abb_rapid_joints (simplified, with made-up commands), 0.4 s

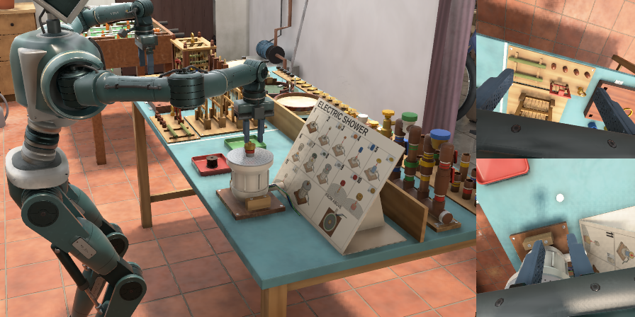R joints 97 45 -100 82 -84 86 -50, 532 -275 152, 0 0 -100, 100 -6 0, 32. L joints 110 70 -91 121 -75 101 -127, 360 294 253, 0 0 -100, 0 100 0, 110. Torso joints 382. Base. Camera -124 -1718 791, 35 84 -41, 92 -39 0
T_ROB_R: MoveAbsJ [96.9,45.5,-100.0,82.4,-84.3,85.7,-50.3], v10, fine, tool0;
T_ROB_R: g_MoveTo 31.5;
T_ROB_L: MoveAbsJ [109.6,70.4,-91.0,121.5,-75.2,101.3,-127.5], v10, fine, tool0;
T_ROB_L: g_MoveTo 110.0;
Set_torso [381.7];
Set_base [0.0,0.0,0.0];

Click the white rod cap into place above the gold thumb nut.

T_ROB_R: MoveAbsJ [90.7,39.7,-99.2,78.0,-87.7,81.2,-95.9], v150, fine, tool0;
